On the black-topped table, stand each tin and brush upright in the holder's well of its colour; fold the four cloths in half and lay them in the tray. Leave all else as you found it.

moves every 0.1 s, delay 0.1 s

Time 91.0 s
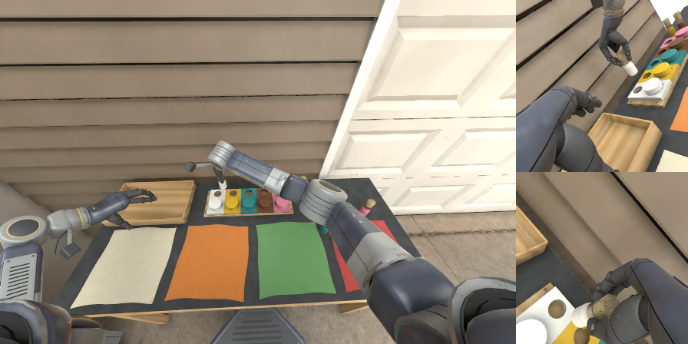C545 R462635370500600500464500593019t515527624i524561625m506561625r490543556l478542551e544590310 L403630326525591534445542428096t515512623i521394624m504394625r487393622l472396602e404617225

R487520498
R496520499500500501500
R501515499
R502507499
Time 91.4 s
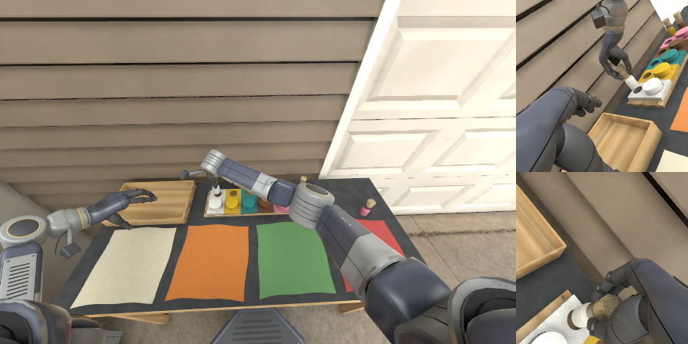C545 R456643369500600500461500592019t515527624i524561625m506561625r490543556l478542551e537591308 L403630326525591534445542428096t515512623i521394624m504394625r487393622l472396602e404617225

Ri499493498
hold
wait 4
R502499499
hold
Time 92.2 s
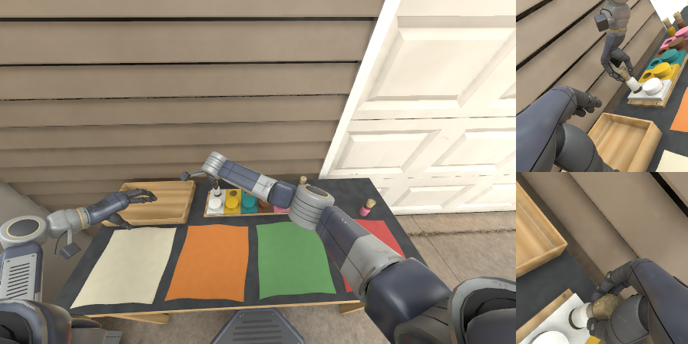C545 R456644369500600500462500592019t515528624i524561625m506561625r490543556l478542551e537592307 L403630326526591534445542428096t515512623i521394624m504394625r487393622l472396602e404617225

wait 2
R501500499
R501502498
R501503498
R501503499
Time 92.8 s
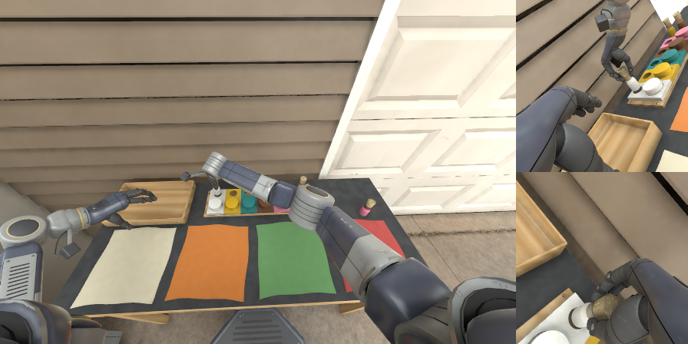C545 R456645369500600500462500592019t515528624i524561625m506561625r490543556l478542551e537593307 L403630326526591534445542428096t515512623i521394624m504394625r487393622l472396602e404617225

R501503499
R501503499
R501503499
R501503499
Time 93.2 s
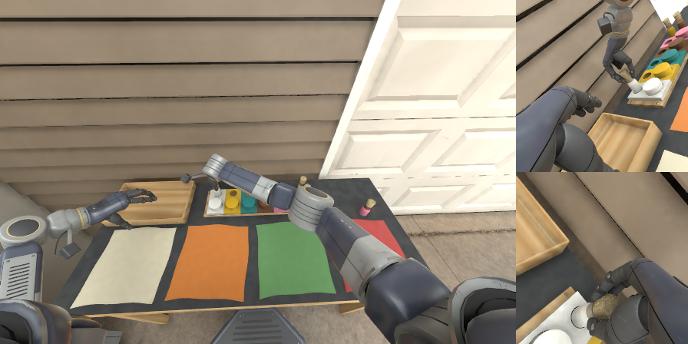C545 R456647369500600500461500592019t515528624i524561625m506561625r490543556l478542551e537593307 L403630326526591534445542428096t515512623i521394624m504394625r487393622l472396602e404617225

R501503499
R501503499
R501503499
R501504499
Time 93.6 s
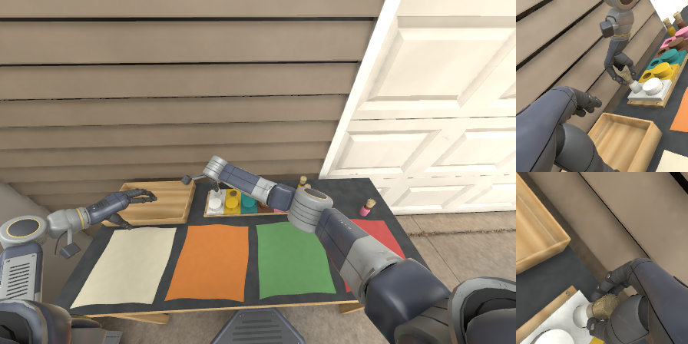C545 R456649369500600500462500592019t515528624i524561625m506561625r490543556l478542551e536594306 L403630326526591534445542428096t515512623i521394624m504394625r487393622l472396602e404617225

hold
hold
hold
Rt501507499i499496499m500496499
Rt501500500i500499500m500499500
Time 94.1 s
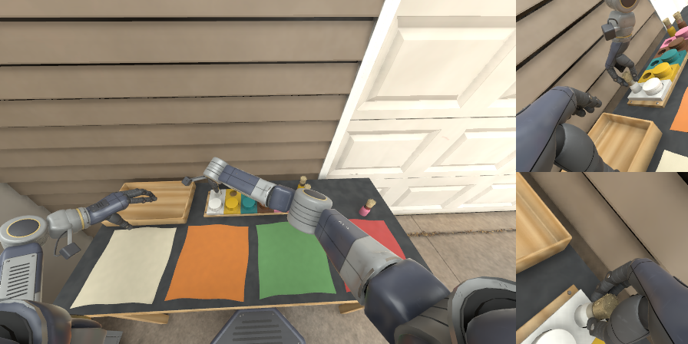C545 R456650369500600500461500592019t515528624i524561625m506561625r490543556l478542551e536594306 L403630326526591534445542428096t515512623i521394624m504394625r487393622l472396602e404617225

Rt500499500i500502500m500502500
Rt500498500i500503500m500503500
Rt500497500i500504500m500504500
Rt500493500i500510500m500509500r500499502l500499501
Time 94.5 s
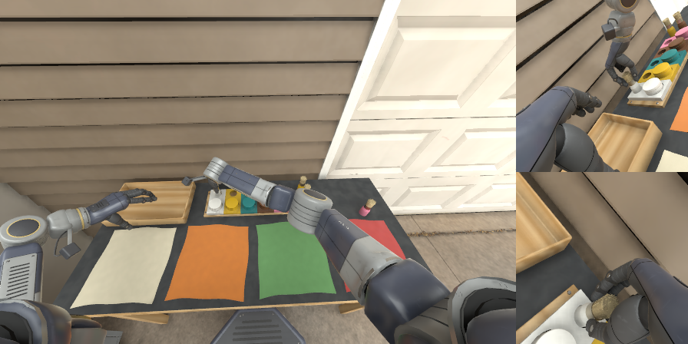C545 R456650369500600500462500592023t516525624i524563626m507563625r490543556l478542551e536594306 L403630326526591534445542428096t515512623i521394624m504394625r487393622l472396602e404617225

Rt500491500i500512500m500512500r500497503l501497503
Rt499494500r500498506l501498505
R501500499r500499504l500499503
Rl500500502
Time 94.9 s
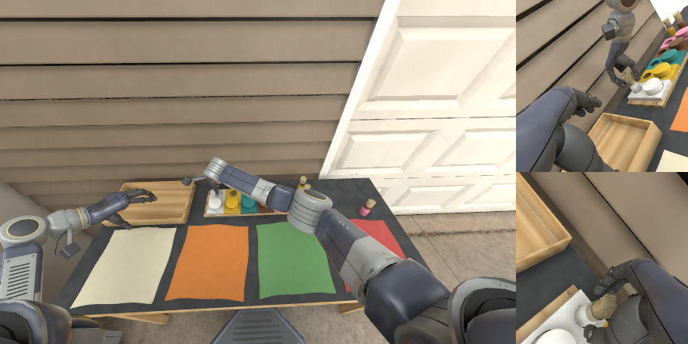C545 R456650369500600500462500592043t515517625i524575626m507575626r490540559l479539554e536594306 L403630326526591534445542428096t515512623i521394624m504394625r487393622l472396602e404617225

Rr500500502l500500502
Ri499500500
Rr500500502
Rr500500502l501500502
Rr500500502
Rr500500502
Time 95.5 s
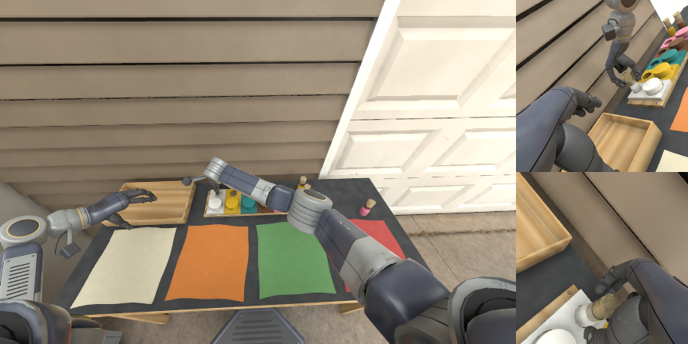C545 R456650369500600500462500592045t515517624i523576626m507576626r490540564l479539558e536594306 L403630326526591534445542428096t515512623i521394624m504394625r487393622l472396602e404617225

Rl500500501
R502494499i500501500m500501500
R502486499
R501477499
R501468499e501487507
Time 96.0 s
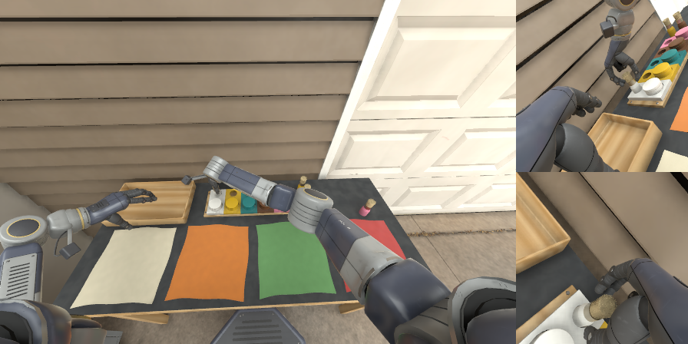C545 R456647369500600500462500592045t515517625i523577626m507577626r490540566l479539559e537594307 L403630326526591534445542428096t515512623i521394624m504394625r487393622l472396602e404617225

R507465496500501500500e509487508
R520468492500502500500
R533478488500504500500
R543491485500505500500
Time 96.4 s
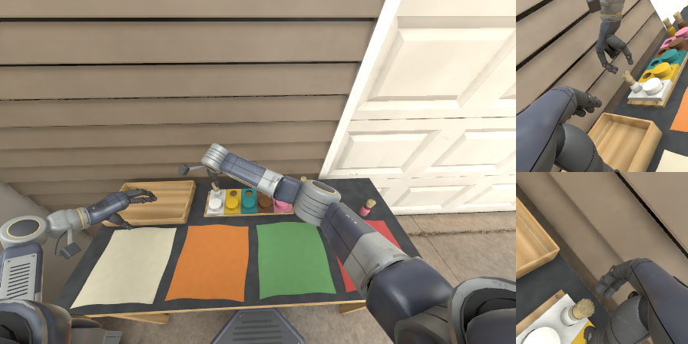C545 R462633367500600500464499593046t515517625i523577626m507577626r490540566l479539559e546591310 L403630326526591534445542428096t515512623i521394624m504394625r487393622l472396602e404617225

R548499483499506499500
R550501482499507499500e541515492
R549501481500507500500e541514490
R549501481500506500500
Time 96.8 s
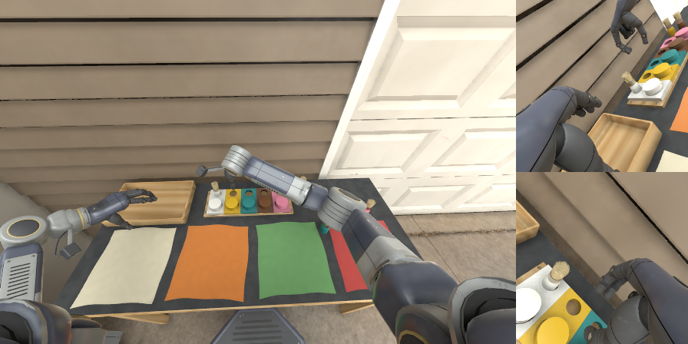C545 R479632361500600500472500596046t515517625i523577626m507577626r490540566l479539559e560597308 L403630326526591534445542428096t515512623i521394624m504394625r487393622l472396602e404617225

R549501482499506499500
R549501483499506499500
R549501482499506500500e534513477
R550501482499506500500e534512475
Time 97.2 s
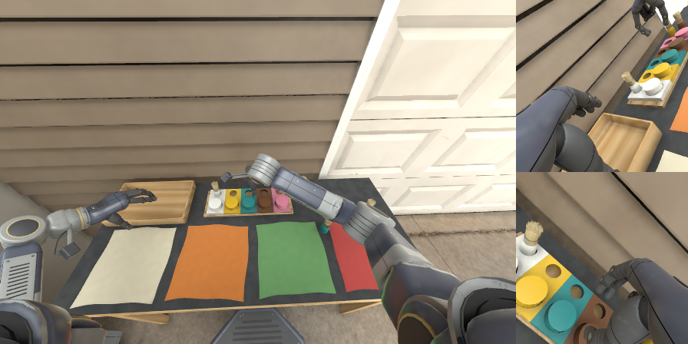C545 R500632354500600501481499598046t515517625i523577626m507577626r490540566l479539559e576604300 L403630326526591534445542428096t515512623i521394624m504394625r487393622l472396602e403617225

R550501482500507499500e531512472
R549501482500507499500e529512469
R549501482499506500500e527511467
R549501482499506500500e525510464
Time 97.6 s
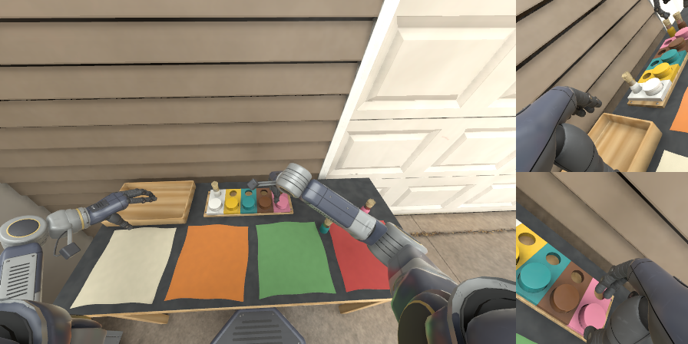C545 R521632346500600501491499600046t515517625i523577626m507577626r490540566l479539559e590610288 L403630326526591534445542428096t515512623i521394624m504394625r487393622l472396602e403617225

R549501482499506499500e523509462
R549501482500506499500e520507460
R548501482500507500500e517506458
R548500482499507500500e514505458
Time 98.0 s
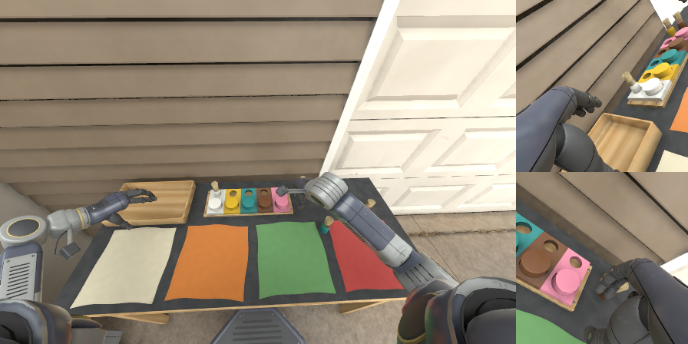C545 R543632339500600500500500600046t515517625i523577626m507577626r490540566l479539559e601614270 L403630326526591534445542428096t515512623i521394624m504394625r487393622l472396602e403617225

R548501482499506499500e511503458
R548502483500507499500e509502458
R540511486500506500500
R525528490
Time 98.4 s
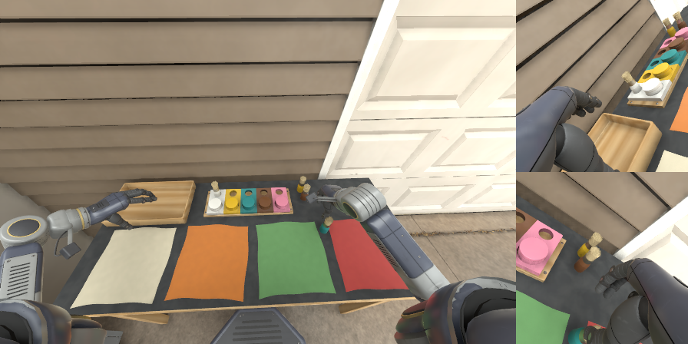C545 R563633332500600500510500599046t515517625i523577626m507577626r490540566l479539559e606616251 L403630326526591534445542428096t515512623i521394624m504394625r487393622l472396602e403617225

R512537495
R504535498
R501528499
R500520499e497501494
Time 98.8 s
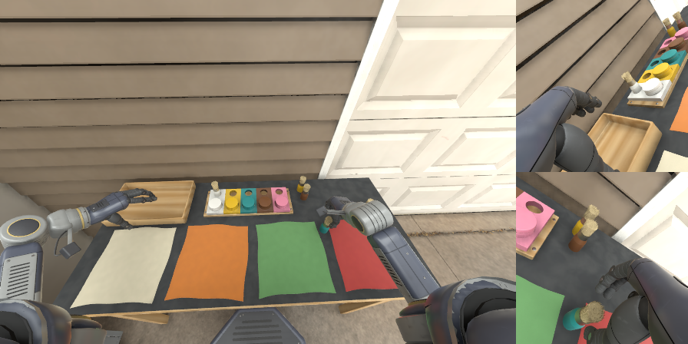C545 R570647330500600500513500599046t515517625i523577626m507577626r490540566l479539559e602620237 L403630326525591534445542428096t515512623i521394624m504394625r487393622l472396602e403617226

R500512499
R500505499
hold
hold
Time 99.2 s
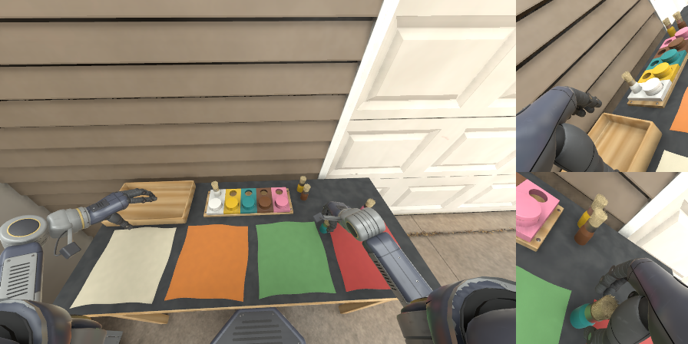C545 R570653330500600500512500599046t515517625i523577626m507577626r490540566l479539559e601620235 L403630326525591534445542428096t515512623i521394624m504394625r487393622l472396602e403617226

hold
hold
hold
R500500499
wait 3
Rt500505500i500495500m500494500
R500499498
Rt500505500i500494500m500494500
R500500498t500505500i500494500m500494500
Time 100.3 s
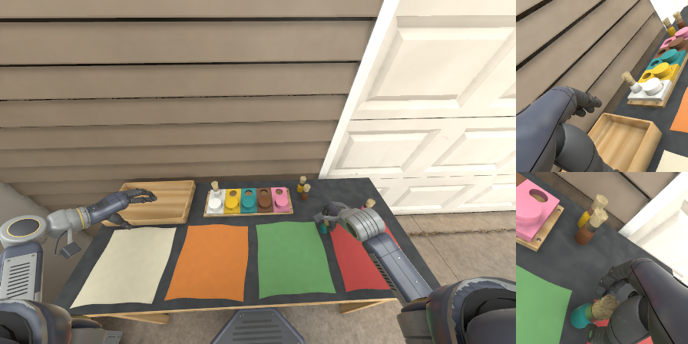C545 R570653329500600500513500599036t515521625i523572626m507572626r490540566l479539559e601620235 L403630326525591534445542428096t515512623i521394624m504394625r487393622l472396602e403617226

Rt500504500i500494500m500494500
Rt500505500i500494500m500494500
Rt500505500i500494500m500494500
Rt500505500i500494500m500494500
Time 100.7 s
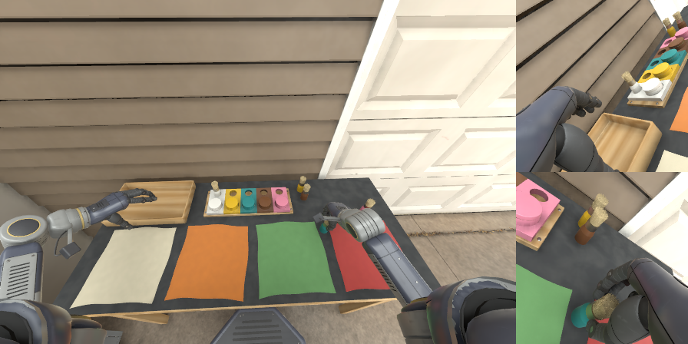C545 R570653329500600500513500599025t515526625i523565626m507565626r490540566l479539559e601620234 L403630326525591534445542428096t515512623i521394624m504394625r487393622l472396602e403617226

Rt500502500i500494500m500494500
Rt500504499i500498499m500498499
Rt501510497i500497498m499497497r500500499l500500499
Rt502516496i499495498m499495497r500500497l501500497
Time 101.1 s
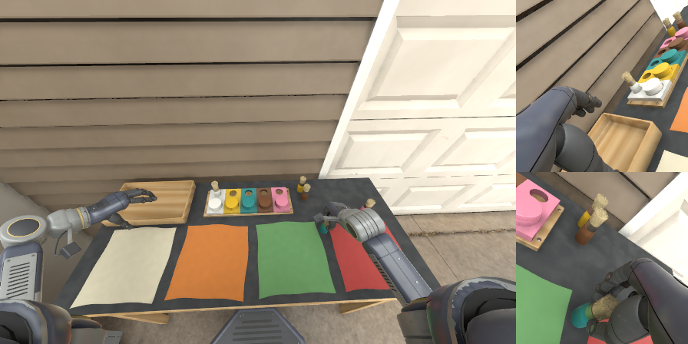C545 R570653329500600500513500599021t515526625i524562626m507562626r490540566l479539559e601620234 L403630326525591534445542428096t515512623i521394624m504394625r487393622l472396602e403617226

Rt501516495i499493498m499493497
Rt501515496r500500497
Rr500500497l501500497
Ri498492497
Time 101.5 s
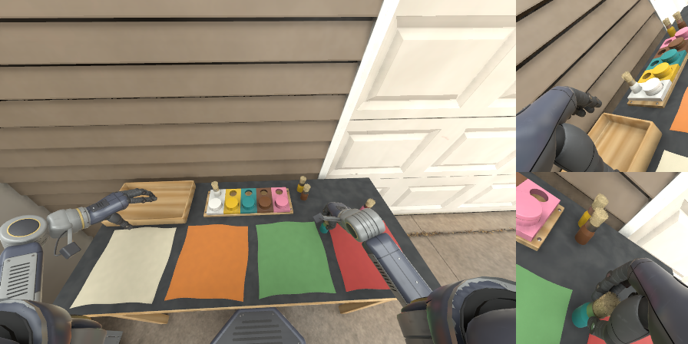C545 R570653329500600500513500599019t515529624i524563626m506562625r491540562l479539556e601620234 L403630326525591534445542428096t515512623i521394624m504394625r487393622l472396602e403617226

Rr500500497
Rr499500497l500500498
R500498499
R500491499
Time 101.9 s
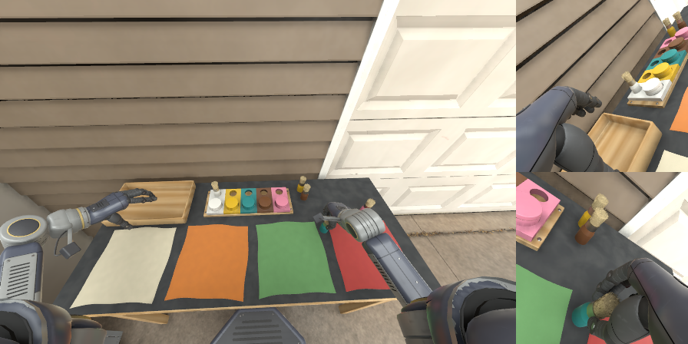C545 R570653329500600500513500599019t515529624i523562625m506562625r490540559l479539553e601620234 L403630326525591534445542428096t515512623i521394624m504394625r487393622l472396602e403617226

R500484499i499492498r500501498l500501499
R500475499
R498470500
R489469504500499500500r500502499l500501499
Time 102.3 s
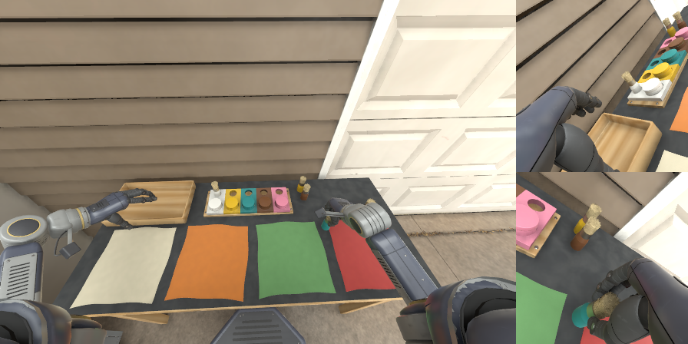C545 R570644329500600500513500599019t515529624i523562625m506562625r490541557l479540552e602620237 L403630326525591534445542428096t515512623i521394624m504394625r487393622l472396602e403617226

R478473508500498500500
R467483513500497500500e501495543
R460494516500497500500e496496544
R458499518500497500500e490497544
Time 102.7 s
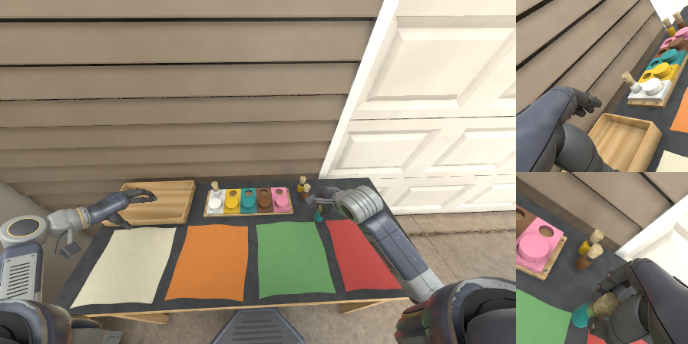C545 R558635334500600500509500600019t515529624i523562625m506562625r490542556l478541551e603618252 L403630326525591534445542428096t515512623i521394624m504394625r487393622l472396602e403617226

R458500519500497500500e487496543
R458499520500495500500e486493542
R459499522501494500500e485491540
R460499523501494501500e483490538
